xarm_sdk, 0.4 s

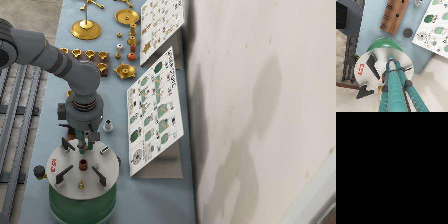R 504 7 276, 1 1 -100, 42 91 1, 16. Camera 568 -783 1391, 13 64 -76, 99 -3 15
arm.set_servo_cartesian([503.7, 7.1, 276.0, 179.5, 0.3, 155.0])
arm.set_gripper_position(105)

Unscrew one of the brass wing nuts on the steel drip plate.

arm.set_servo_cartesian([504.6, 6.7, 277.0, 179.5, 0.3, 154.5])
arm.set_gripper_position(180)
